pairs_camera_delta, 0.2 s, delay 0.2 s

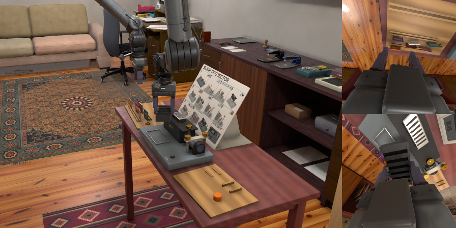R -28 -13 1435, 0 92 39, 100 2 -7, 58. L -173 -181 1834, -1 92 39, 29 37 -88, 59. Base. Camera 718, 1 -92 -39

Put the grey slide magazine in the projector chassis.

R: position x=-23 y=+18 z=+31 rotation rx=+0.2 ry=-15.6 rz=-6.1 grip=-6 | L: position x=+0 y=+0 z=+0 | base forward=+0 left=+0 turn_left=+0.0
